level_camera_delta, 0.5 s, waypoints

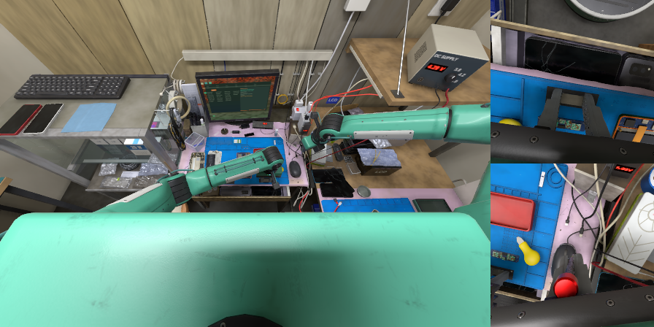R 275 627 435, -10 96 24, 92 0 38, 6. L 104 749 334, 0 100 0, -100 0 -1, 29. Base. Head 0 60. Camera 765, 0 87 50, 100 0 0

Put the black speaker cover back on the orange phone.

R500500500500500500494 L477486505500500500490 B500500500
